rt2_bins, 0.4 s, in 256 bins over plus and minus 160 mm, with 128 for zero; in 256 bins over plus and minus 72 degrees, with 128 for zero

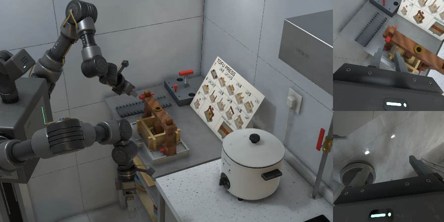R 547 -266 137, 11 -31 -94, 23 -92 33, 110. L 464 309 256, 35 55 -76, 79 -61 -9, 34. Base. Camera 777 -1365 1316, -8 82 -56, 100 9 0

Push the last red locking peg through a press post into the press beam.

0 128 128 128 128 128 128 0 153 136 145 94 102 165 176 128 128 128
